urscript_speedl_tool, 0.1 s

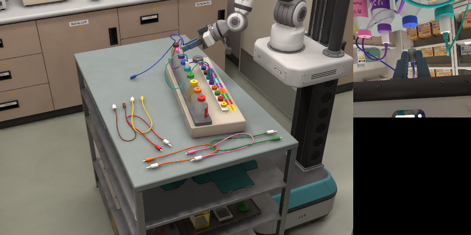R 18 716 1590, -86 49 14, -17 -1 -99, 14. Base. Camera 924, -1 55 84, 100 3 0

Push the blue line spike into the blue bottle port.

speedl(in_tool([0.039, -0.003, 0.024, 0.00, 0.00, 0.00]), a=5)
rq_move(255)
set_base([0.000, 0.000, 0.00])
